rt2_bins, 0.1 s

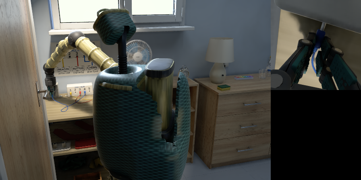R 858 -576 54, 0 0 -100, -89 -46 0, 13. Base. Camera -283 1027 707, 24 -92 -32, -97 -25 -1

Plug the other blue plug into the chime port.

0 129 126 128 128 128 128 255 128 128 128
